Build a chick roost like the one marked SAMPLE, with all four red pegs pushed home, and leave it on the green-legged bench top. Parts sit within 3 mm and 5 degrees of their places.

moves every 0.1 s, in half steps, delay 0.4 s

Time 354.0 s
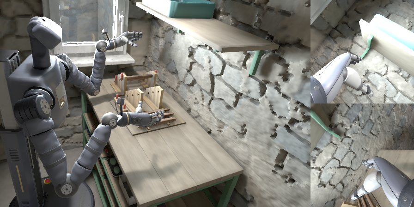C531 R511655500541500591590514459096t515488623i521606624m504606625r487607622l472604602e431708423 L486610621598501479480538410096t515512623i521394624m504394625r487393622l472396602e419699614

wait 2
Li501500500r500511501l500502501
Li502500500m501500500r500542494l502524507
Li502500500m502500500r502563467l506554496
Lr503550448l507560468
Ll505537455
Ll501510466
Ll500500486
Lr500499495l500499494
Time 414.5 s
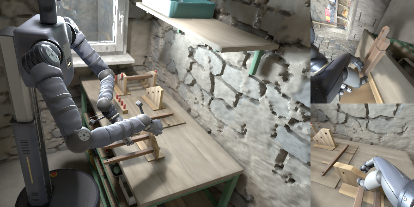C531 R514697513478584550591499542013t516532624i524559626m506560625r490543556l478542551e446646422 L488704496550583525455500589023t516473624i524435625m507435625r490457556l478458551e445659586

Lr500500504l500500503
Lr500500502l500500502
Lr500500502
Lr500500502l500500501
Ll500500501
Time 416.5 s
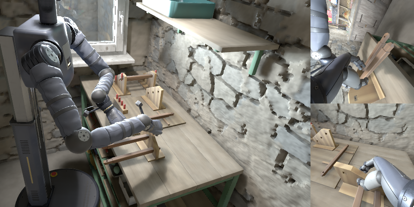C531 R514696512478583550591499542013t516532624i524559626m506560625r490543556l478542551e446646422 L480694502550583525455500589032t515477624i524429625m507430625r490459566l479461560e444659592

L516502597
L530502594
L541502589
L552510578
L561518565
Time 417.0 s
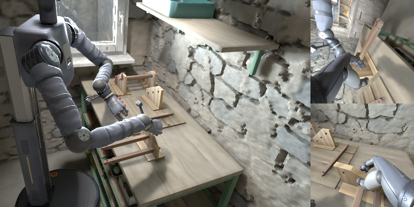C531 R514696513478584550591499542013t516532624i524559626m506560625r490543556l478542551e446646422 L477693529551582525455501589032t515477624i524429625m507430625r490459566l479461560e438654619

L567524555
L566526547e507476515
Rt501514496i498491497m500493497 L566526543e513478509
L564526541
L561524537500498500500
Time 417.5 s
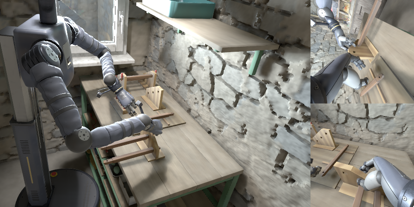C531 R514696513478584550591499542013t516532624i524559626m506560625r490543556l478542551e446646422 L489696552551582526455500589032t515477624i524429625m507430625r490459566l479461560e432643638

L557522533
L544518525
L530512518
L515506511
L504502504
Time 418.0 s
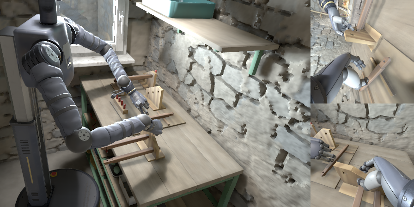C531 R514696513478584550591499542013t516532624i524560626m507560625r490543556l478542551e446646422 L507703564551582526454500589032t515477624i524429625m507430625r490459566l479461560e435638640

hold
hold
L508514503
L517528509502500500500
L521536512
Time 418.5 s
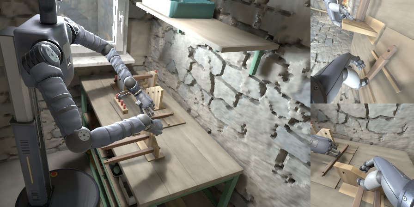C531 R514696513478584550591499542013t516532624i524560626m507560625r490543556l478542551e446646422 L514706569551582526454500589032t515477624i524429625m507430625r490459566l479461560e436637639

L523538512
L521532510
L515522507500500498500
L508512503
L502504502
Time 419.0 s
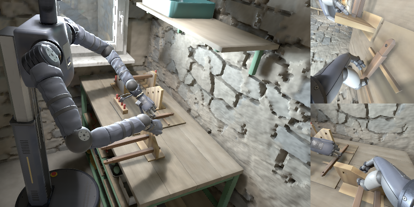C531 R514696513478584550591499542013t516532624i524560626m507560625r490543556l478542551e446646422 L518712571551582527454499589032t515477624i524429625m507430625r490459566l479461560e437639637

hold
hold
Lt500497500i500504500m500503500
Lt500496500i500505500m500504500
Lt500496500i500505500m500504500
Lt500496500i500505500m500504500
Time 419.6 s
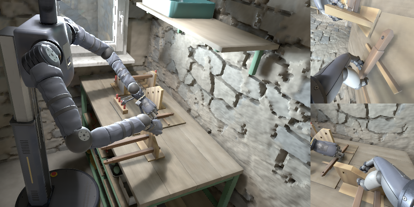C531 R514696513478584550591499542013t516532624i524560626m507560625r490543556l478542551e446646422 L521716572551581527454500589032t515477624i524429625m507430625r490459566l479461560e438641634

Lt500497500i500505500m500504500
Lt500497500i499505500m500504500
Lt500501500i499501500m500504500
Lm500505500
Lt501494499i500504499m500501500
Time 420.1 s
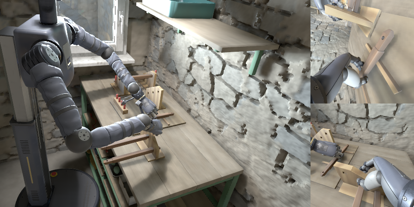C531 R514696513478584550591499542013t516532624i524560626m507560625r490543556l478542551e446646422 L521716572551582527454500589021t515472624i524436626m507435625r490459566l479461560e438641634

Lt501487497i500506498m499502498r500500497l500500498
Lt502483496i499508498m499504498l501500497
Lt501485496m500505498r500500497
Lm500506497r500500497l501499497
Li499509497r500500497
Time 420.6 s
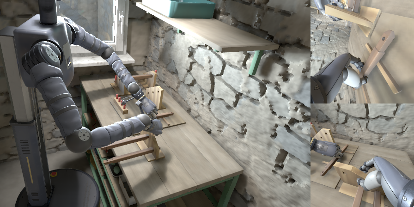C531 R514696513478584550591499542013t516532624i524560626m507560625r490543556l478542551e446646422 L521716572551581527454500589019t515472624i524439625m507438626r490459566l479461560e438641634

Lt502486496r500500497l500500498
L500498500r500500497l500500498
R498506500 L500482500
R500506500 L500464500m500506498r500499497l500499498
R500506500 L500450500
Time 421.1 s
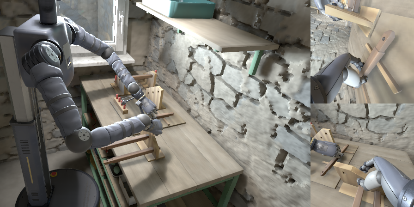C531 R514696513478584550591499542013t516532624i524560626m507560625r490543556l478542551e446646422 L521716572551582527454500589017t515471624i524439626m506438625r490460561l479460555e438641634

L500444498e511462517
L500450500m499506498r499499499l500499499e511464515
L502462500e505476512
L500482500
L500494500r500499499l500499499
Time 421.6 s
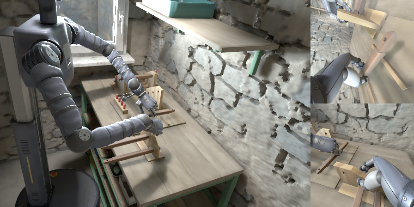C531 R514697513478584550591499542013t516532624i524560626m507560625r490543556l478542551e446646423 L520708572551581527454500589017t515471624i524439625m507438625r491459557l479460552e438637637

hold
hold
L487492489
L470482476
L453474462
L440468451
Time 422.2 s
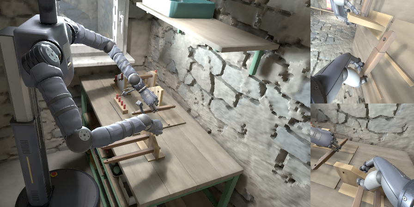C531 R514697513478584550591499542013t516532624i524560626m507560625r490543556l478542551e446646423 L521701572551582527454500589017t515471624i524439625m506438625r490458556l478458551e440632639

L431466441
Rt500514496 L425470436
L424472432
L426478430e510528471
L426486428498500500500e513534461
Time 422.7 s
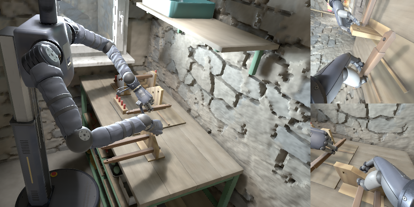C531 R514697513478584550591499542013t516532624i524560626m507560625r490543556l478542551e446646423 L511696565551581527454500589017t515471624i524439625m506438625r490457556l478458551e438633640

L426494426e510542451
L428498424t503485496e509548441
L428498424e509550433
L428500424500500498500e504552427
L429500421e501550420
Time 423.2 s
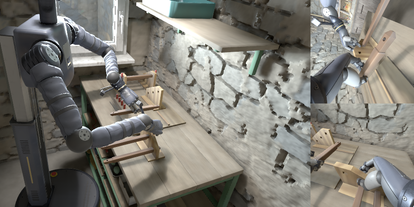C531 R514697513478584550591499542013t516532624i524560626m507560625r490543556l478542551e446646423 L490689546552582526454501589017t515471624i524439625m506438625r490457556l478458551e439641633

L435500419e499546412
L443500416e499542408
L455502413498500500500e496534406
L469504416e497524414
L502514446498502500500
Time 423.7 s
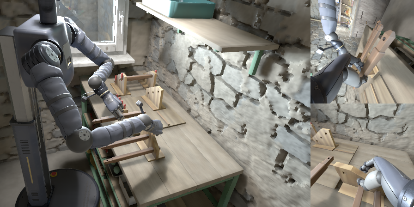C531 R514697513478584550591499542013t516532624i524560626m507560625r490543556l478542551e446646423 L470689525552581526454502589017t515471624i524439625m506438625r490457556l478458551e440655614

L534522479
L543522505
L535516513
L519508509
hold
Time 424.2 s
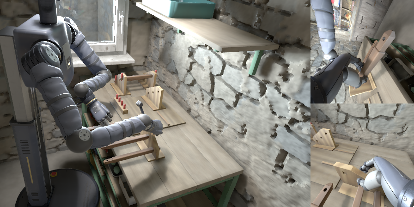C531 R514697513478584550591499542013t516532624i524560626m507560625r490543556l478542551e446646423 L461690504552581525454502589017t515471624i524439625m506438625r490457556l478458551e440663592

hold
hold
L506498505502500500500
L513498507
L517498509502500500500
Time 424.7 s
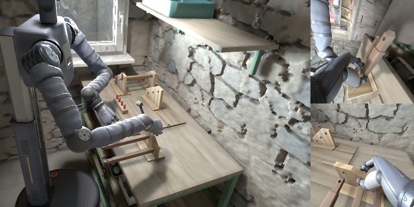C531 R514697513478584550591499542013t516532624i524560626m507560625r490543556l478542551e446646423 L468694505552582524454503589017t515471624i524439625m506438625r490457556l478458551e441661595

L519498511
L521498510
L521500510
L521500510
L521500510
L521500510
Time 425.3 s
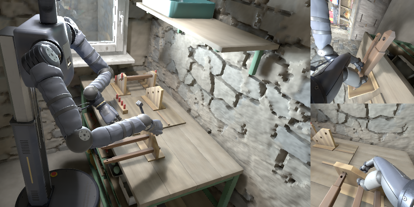C531 R514697513478584550591499542013t516532624i524560626m507560625r490543556l478542551e446646423 L472694507552581526454502589017t515471624i524439625m506438625r490457556l478458551e442660596

L521500510e511488511
L519500511i497509497m500505498
L517500509
hold
Ri499492498m499493497
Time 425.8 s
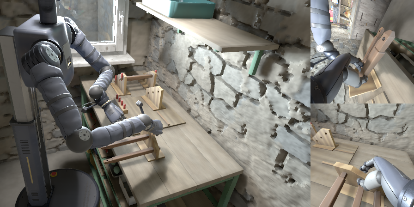C531 R514697513478584550591499542013t516532624i524560626m507560625r490543556l478542551e446646423 L477694510552581526454502589017t515471624i524439625m506438625r490457556l478458551e443658599

hold
hold
Lt501493498i500504499m500503499
Lt499500500i500501500m500501500
Lt500501500i500498500m500498500
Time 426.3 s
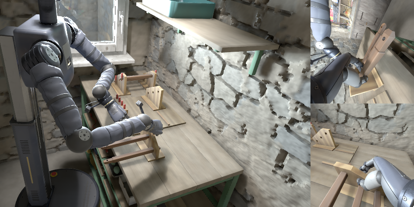C531 R514697513478584550591499542013t516532624i524560626m506560625r490543556l478542551e446646423 L480694511552581526454502589017t515471624i523439625m507438625r490457556l478458551e445656601

Lt500502500i499497500m500497500
Lt500503500i500496500m500496500
Lt500507500i500491500m500492500r500501502l500501501
Lt500505500r500503503l501503503
Li501495500r500502506l500501504
Lr500501504l500501503
Lr500500503l501501506
Lr500500502
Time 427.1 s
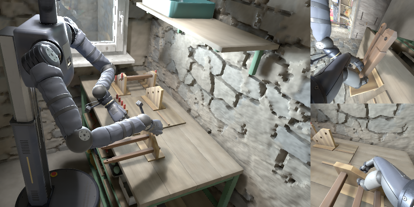C531 R514697513478584550591499542013t516532624i524560626m506560625r490543556l478542551e446646423 L481694511553581526454502589028t515476625i523433626m507433625r490458556l478458551e445656601

Lr500500502
Lr500500502
Lr500500502
Lr500500502
hold
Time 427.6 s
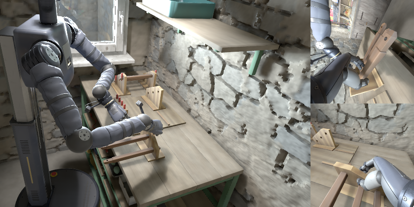C531 R514697513478584550591499542013t516532624i524560626m506560625r490543556l478542551e446646423 L481694511552581526454502589036t515479625i524428626m507428625r490460562l479461558e445656601

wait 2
L496492498
L487478493
L479464492
L475452492500498502500
L489452515500488502500
L516460551500474502500
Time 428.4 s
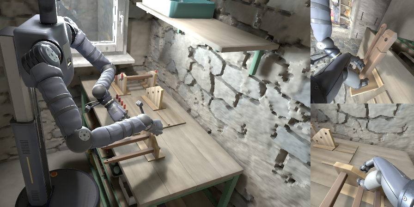C531 R514697513478584550591499542013t516532624i524560626m506560625r490543556l478542551e446646423 L480692511552581525454502589036t515479625i524428626m507428625r490460566l479461559e445656601

L536466577500466502500e503488532
L543470589500462502500e501484540
L545472589500462502500e497486540
L545474589498462502500e497486538
L545476589498462500500
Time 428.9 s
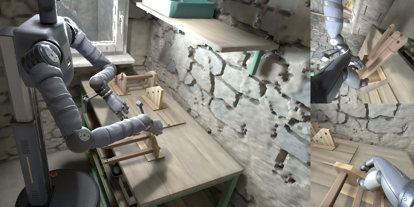C531 R514697513478584550591499542013t516532624i524560626m506560625r490543556l478542551e446646423 L479681517548582532443501582036t515479625i524428626m507428625r490460566l479461559e446656600

L547478588500462500500
Ri498491497m500494498 L547482588500462502500
L545490589500462502500
L545496591498462500500
L545498591498462500500e493484533
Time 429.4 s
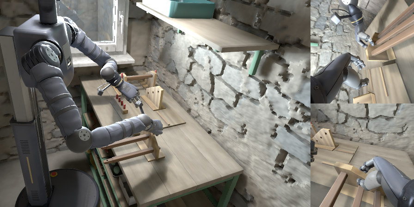C531 R514697513478584550591499542013t516532624i524560626m506560625r490543556l478542551e446646423 L490673543532583545418501557036t515479625i524428626m507428625r490460566l479461559e445652612

L547500590498462500500
L547500590500464500500
L545502589500464500500
L545500589498462500500
L545502589498464500500
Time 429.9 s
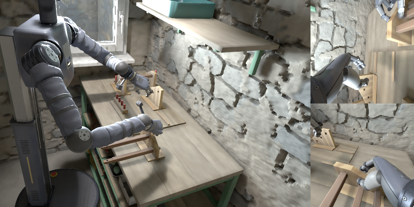C531 R514697513478584550591499542013t516532624i524560626m507560625r490543556l478542551e446646423 L502671568513585552403501523036t515479625i524428626m507428625r490460566l479461559e443649621

L543506585498466500500
L541510581498466500500e507486507
L541514579500468498500e508486505
L540518577500470498500e508490501
L536522571498470500500
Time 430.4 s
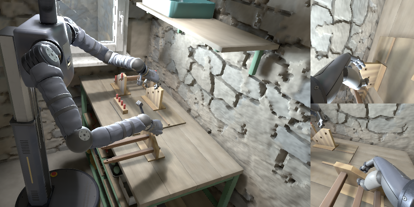C531 R514697513478584550591499542013t516532624i524560626m507560625r490543556l478542551e446646423 L514672593494586551401500488036t515479625i524428626m507428625r490460566l479461559e442645626

L531522560498476498500
L522518544500482498500
L512512527500490500500
L505504510500496500500
hold
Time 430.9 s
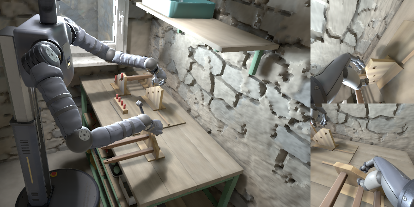C531 R514697513478584550591499542013t516532624i524560626m507560625r490543556l478542551e446646423 L524677614479587546409499459036t515479625i524428626m507428625r490460566l479461559e444643626

L500500500
hold
L498506504
L497518508502500500500
L495530514
L491538519
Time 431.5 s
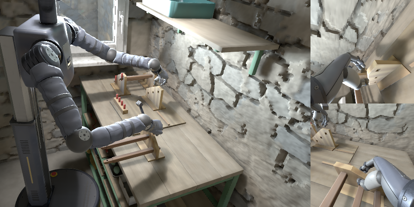C531 R514697513478584550591499542013t516532624i524560626m507560625r490543556l478542551e446646423 L526679618476587544412500453036t515479625i524428626m507428625r490460566l479461559e445642625

L490540521500500498500
L490538521
L491532517
L493526513
L497518508
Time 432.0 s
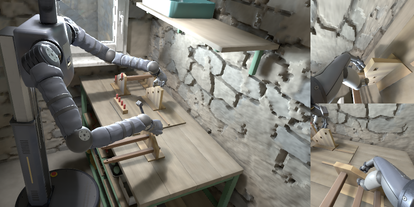C531 R514697513478584550591499542013t516532624i524560626m507560625r490543556l478542551e446646423 L525685621476586545412500453036t515479625i524428626m507428625r490460566l479461559e443644626

L498508504
hold
hold
hold
Lt500494500i500506500m500505500
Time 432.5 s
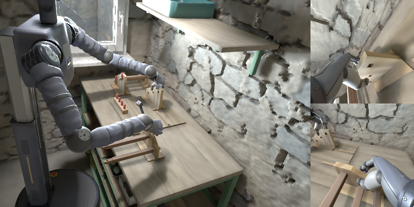C531 R514697513478584550591499542013t516532624i524560626m507560625r490543556l478542551e446646423 L523693626477587545412501453036t515479625i524428626m507428625r490460566l479461559e439646628

hold
Lt500495500i500507500m500505500
Lt500495500i500507500m500505500
Lt500495500i500507500m500505500
Lt500495500i500507500m500505500
Lt500495500i500502499m500505500
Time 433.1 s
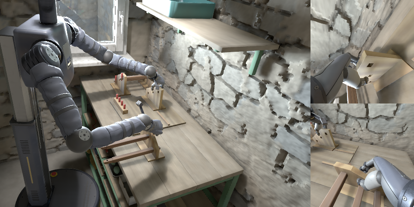C531 R514697513478584550591499542013t516532624i524560626m507560625r490543556l478542551e446646423 L523693626477587545412501453026t515474625i524433626m507433625r490460566l479461559e439647628

Lt499500500m500505500
Lt500496498i499506498m499502499
Lt501490497i499509498m499503498r500499498l500500498
Lt502484495i498510498m499505497r500500497l500500497
Lm500506497r500500497l501500497
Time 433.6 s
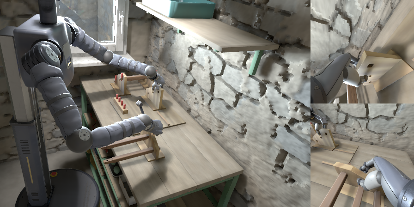C531 R514697513478584550591499542013t516532624i524560626m507560625r490543556l478542551e446646423 L523693626477587545412501453015t515469625i524439626m507439626r490460566l479461559e439646628

Li498509497r500500497l501499497
Lm500505498r500500497
Lr500500497l500500498
Lr500500497l500500498
hold
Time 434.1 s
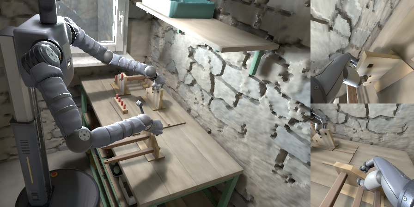C531 R514697513478584550591499542013t516532624i524560626m507560625r490543556l478542551e446646423 L523693626477587545412501453013t515469624i524441626m506440625r490460562l479461556e439647628

L502490500r500499498l500499498
L502474500
L502454500
L500440500t501484495r499499499l500499499e509476515
L500440500
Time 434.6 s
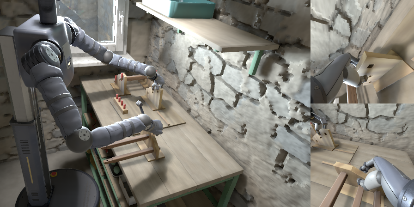C531 R514697513478584550591499542013t516532624i524560626m507560625r490543556l478542551e446646423 L523693626477587545412501453013t515469624i524441626m506440625r490460558l479460553e439647628

L500452500
L500470498r500499499
hold
hold
hold
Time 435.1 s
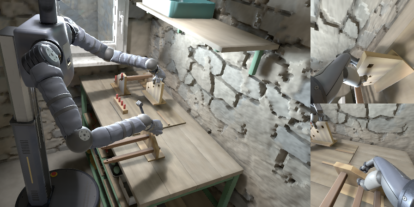C531 R514697513478584550591499542013t516532624i524559626m507560625r490543556l478542551e446646423 L523680626477587545412501453013t515469624i524441626m506440625r490458557l478459551e440642631

L501482486500506500500
L500464470500514500500
L496446454500522500500
L495434440500528500500
L492426432500534500500
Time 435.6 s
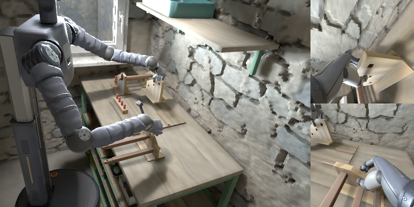C531 R514697513478584550591499542013t516532624i524559626m507560625r490543556l478542551e446646423 L523678626477587545411501454013t515469624i524441626m506440625r490458556l478459551e441641631

L488428429500536500500
L486436427500536500500
L484444427500538500500e512482501
L480452429500538502500e510484503
L478460432500538502500e510490499
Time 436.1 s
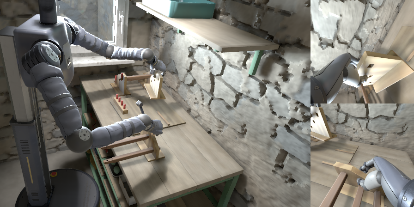C531 R514697513478584550591499542013t516532624i524559626m507560625r490543556l478542551e446646423 L522662611490587549402501478013t515469624i524441626m506440625r490458556l478459551e442639632

L476468432500536500500e506496498
L473476434500536500500e504498498
L471484434498538500500e502500498
L469490434498538500500
L467494436500536500500
